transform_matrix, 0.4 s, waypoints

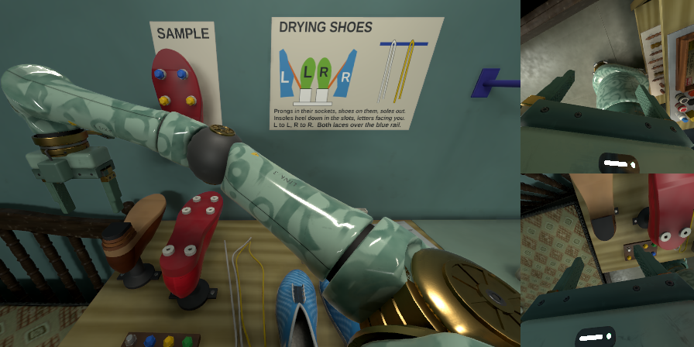R 657 -156 1035, 0 -1 -100, -81 -58 0, 90. L 314 177 724, 0 0 -100, 0 -100 0, 110. Base. Head -55 25. Camera 182 -75 1267, 52 -74 -42, -82 -57 0
right matrix: 0.582 -0.813 0.000 0.657 -0.813 -0.582 -0.007 -0.156 0.006 0.005 -1.000 1.035; gripper: 0.090
left matrix: 1.000 0.001 -0.002 0.314 0.001 -1.000 -0.001 0.177 -0.002 0.001 -1.000 0.724; gripper: 0.110
base: 0.000 0.000 0.000
head: -0.959 0.437

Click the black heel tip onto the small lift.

right matrix: 0.582 -0.813 -0.003 0.644 -0.813 -0.582 -0.007 -0.138 0.004 0.007 -1.000 1.053
